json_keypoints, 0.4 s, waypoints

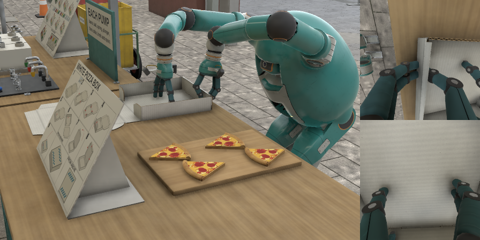R 612 -5 17, 1 0 -100, -4 -100 0, 126, tips 0 -76 145, 12 73 146, -12 74 147. L 485 76 31, 20 -2 -98, 98 -4 20, 4, tips 0 12 144, 12 -9 144, -12 -8 144. Base. Camera 1320 1634 647, -40 -84 -37, -90 43 0
{"right": {"points": [610.3, -5.3, 136.6, 615.0, 67.6, 16.6, 608.5, -78.4, 16.6], "thumb": [0.0, -75.5, 145.4], "index": [11.5, 73.2, 146.3], "middle": [-11.5, 73.8, 146.6]}, "left": {"points": [460.1, 77.5, 148.1, 496.0, 75.2, 33.1, 473.0, 76.2, 28.2], "thumb": [0.0, 12.2, 144.1], "index": [11.5, -8.6, 144.2], "middle": [-11.5, -8.4, 144.3]}, "base": [0.0, 0.0, 0.000]}

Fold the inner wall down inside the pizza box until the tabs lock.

{"right": {"points": [611.0, -7.0, 126.0, 614.4, 62.7, 6.6, 609.2, -74.9, 5.5], "thumb": [0.0, -71.5, 147.1], "index": [11.5, 68.8, 147.8], "middle": [-11.5, 65.9, 149.5]}, "left": {"points": [463.8, 76.4, 149.0, 494.8, 73.6, 32.7, 475.1, 74.5, 29.2], "thumb": [0.0, -13.1, 128.8], "index": [11.5, 11.8, 134.0], "middle": [-11.5, 13.0, 133.2]}, "base": [-0.3, -0.1, 0.000]}
